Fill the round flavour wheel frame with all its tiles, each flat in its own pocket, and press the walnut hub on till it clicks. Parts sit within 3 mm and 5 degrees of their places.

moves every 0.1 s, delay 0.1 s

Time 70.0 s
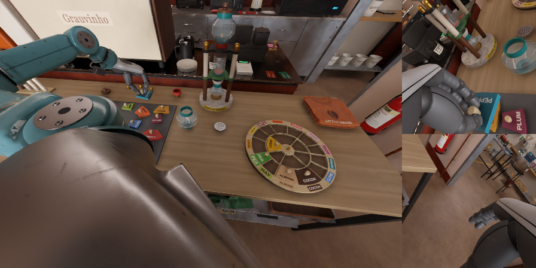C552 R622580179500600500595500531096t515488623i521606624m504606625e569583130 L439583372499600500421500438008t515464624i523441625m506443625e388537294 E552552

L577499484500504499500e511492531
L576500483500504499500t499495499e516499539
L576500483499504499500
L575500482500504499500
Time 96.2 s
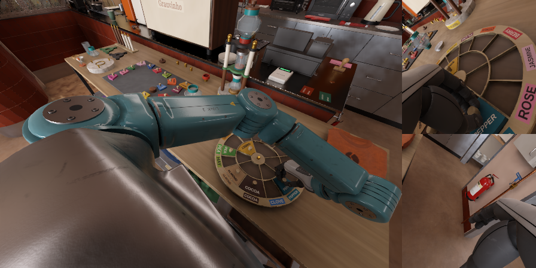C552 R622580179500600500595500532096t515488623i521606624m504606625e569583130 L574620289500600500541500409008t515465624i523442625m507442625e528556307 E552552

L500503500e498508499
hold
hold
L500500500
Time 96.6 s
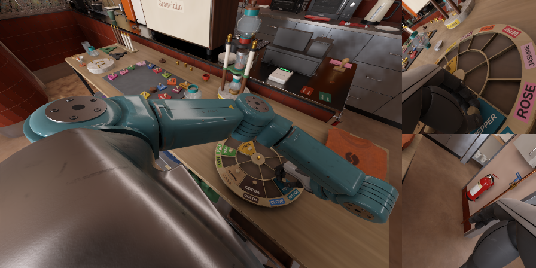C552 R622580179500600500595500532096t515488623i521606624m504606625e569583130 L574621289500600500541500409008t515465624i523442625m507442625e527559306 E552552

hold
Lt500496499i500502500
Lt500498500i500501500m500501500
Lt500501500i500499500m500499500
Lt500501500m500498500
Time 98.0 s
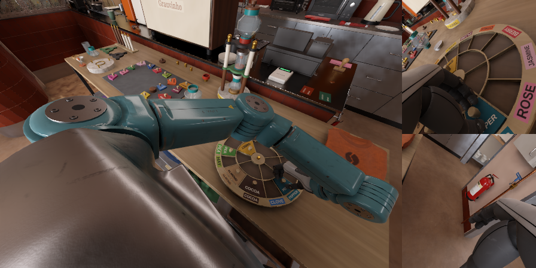C552 R622580179500600500595500532096t515488623i521606624m504606625e569583130 L574621289500600500541500409025t515473624i524433625m507433625e527559306 E552552

L500495500
L500492500
L497486501e501489505
L493481504501501500500e499482511
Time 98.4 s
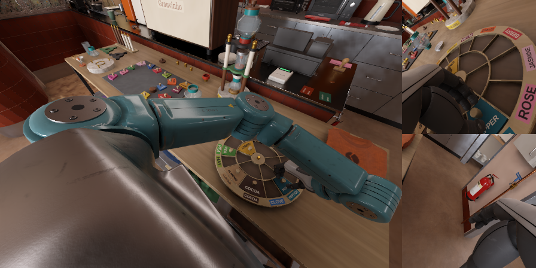C552 R622580179500600500595500532096t515488623i521606624m504606625e569583130 L574619289500600499541499409025t515473624i524433625m507433625e527558307 E552552

L484479511e493478522
L472480518500502500500e486476533
L457486526500503500500e476469543
L445492534500504501500e465472548
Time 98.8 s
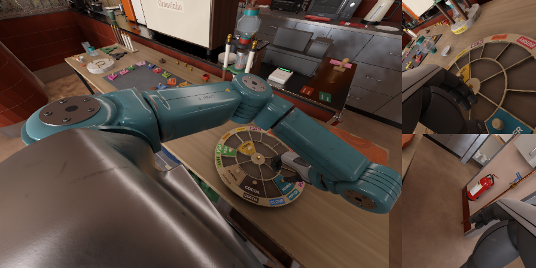C552 R622580179500600500595500532096t515488623i521606624m504606625e569583130 L567611294501600500539500408025t515473624i524433625m507433625e524549316 E552552

L438496539499505501500e454481550
L436499542499505501500e445488549
L436500544500505501500
L437500545500505501500
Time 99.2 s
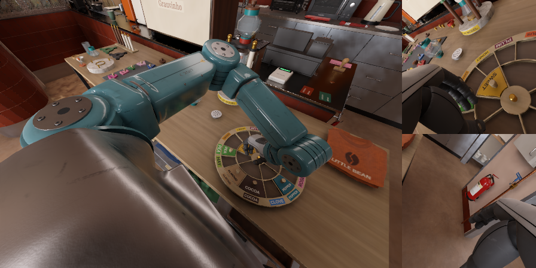C552 R622580179500600500595500532096t515488623i521606624m504606625e569583130 L542609309501600500533500406025t515473624i524433625m507433625e506540336 E552552

L437501545500505501500
L438501547500505501500e414492522
L440500548500505501500e407491511
L442500549500506501500e400495498
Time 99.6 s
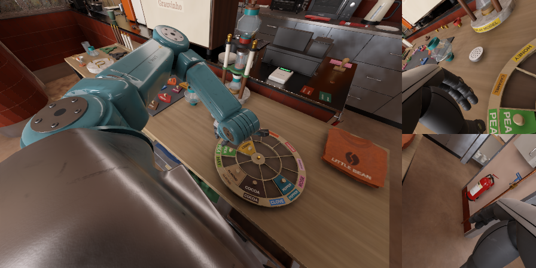C552 R622580179500600500595500532096t515488623i521606624m504606625e569583130 L516609329501600500525499403025t515473624i524433625m507433625e472537350 E552552

L443500551501506500500
L444500552501506500500
L445500554501506501500
L447500556501506501500
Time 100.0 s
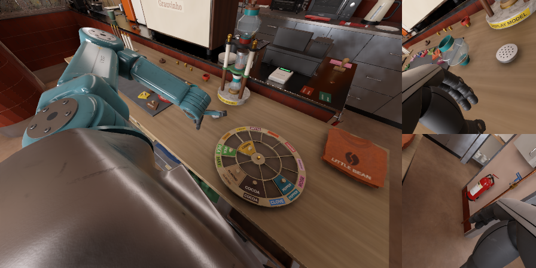C552 R622580179500600500595500532096t515488623i521606624m504606625e569583130 L492609350501600499516499401025t515473624i524433625m507433625e428538343 E552552

L448500559501506500500
L450500561500506500500
L453500562500507500500
L456500564501507500500
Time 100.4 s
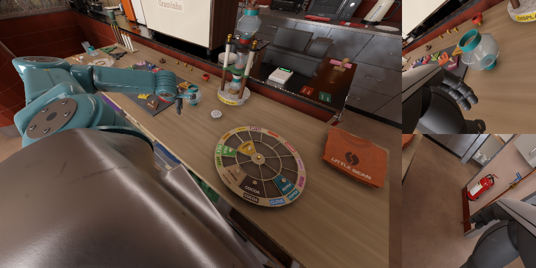C552 R622580179500600500595500532096t515488623i521606624m504606625e569583130 L470609375500600499507499400025t515473624i524433625m507433625e404545325 E552552

L460500566501507500500
L464500566501507500500e510499511
L470504562501506500500
L477508554501505500500
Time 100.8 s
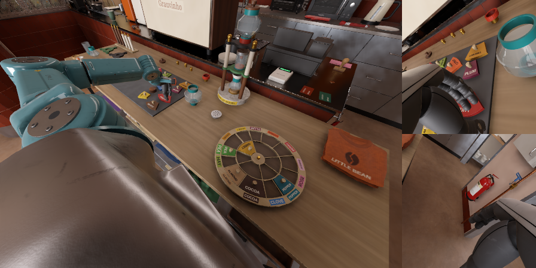C552 R622580179500600500595500532096t515488623i521606624m504606625e569583130 L453609402500600499496499400025t515473624i524433625m507433625e404544324 E552552

L485512540501504500500
L492513526
L498512514500501500500
L500509505
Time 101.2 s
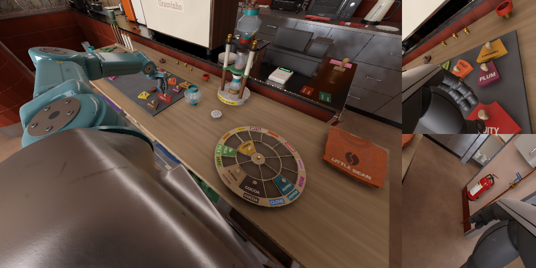C552 R622580179500600500595500532096t515488623i521606624m504606625e569583130 L445614419500600500490500400025t515473624i524433625m507433625e412542333 E552552

L500505501
hold
hold
L501506500t500498500i500502500m500503500
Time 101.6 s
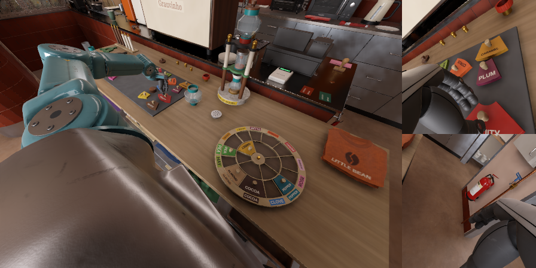C552 R622580179500600500595500532096t515488623i521606624m504606625e569583130 L445616420500600500490500401025t515473624i524433625m507433625e414542335 E552552

L501511500t500493500i500508500m500508500
L500514501t500499500i500502500m499500500
L500513501t500495499i500502499m500502499
L500508500t500498500i500504500m500504500
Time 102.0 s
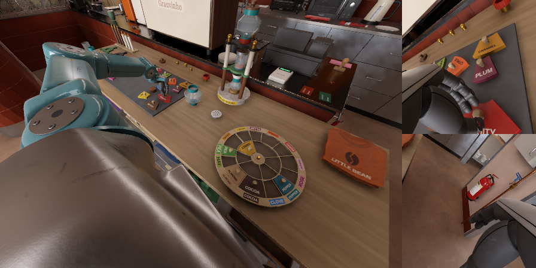C552 R622580179500600500595500532096t515488623i521606624m504606625e569583130 L445620420500600500490500401017t515469624i524438625m507438625e416542336 E552552

Li500504500m500504500
L500500500t500498501i500504501m500504501
Lt500497500i500503500m500503500
Lt500496500
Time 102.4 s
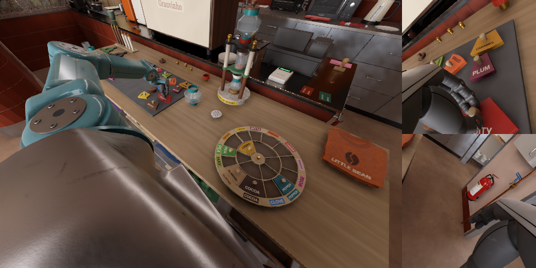C552 R622580179500600500595500532096t515488623i521606624m504606625e569583130 L445622420500600500490500401012t515467624i524441626m506441625e417542337 E552552

Lt500498499
Lt501494498i499504498m500502498
L500496500t501493497m500503498
L500490500t501492498i499504499m500504499
L500483497501502500500
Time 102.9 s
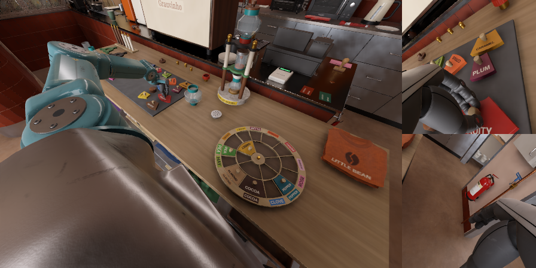C552 R622580179500600500595500532096t515488623i521606624m504606625e569583130 L445622420500600500490500401008t515465624i524443625m507442625e417542336 E552552

L499478493501506500500t500494499
L499476485500512500500i499505498
L499476476500519500500
L500481468500526500500
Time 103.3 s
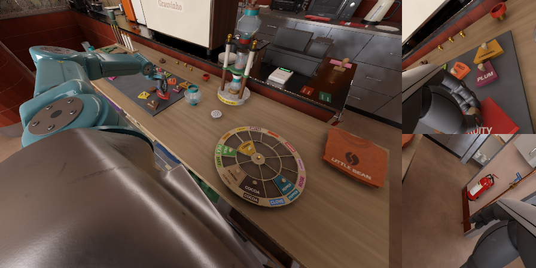C552 R622580179500600500595500532096t515488623i521606624m504606625e569583130 L445613417500600500481500402008t515466624i524443625m507443625e410542331 E552552

L503487463499531500500t501492497i500503499e477508472
L508494460499534500500e482510476
L512498459499535499500e487511481
L516500459499535499500
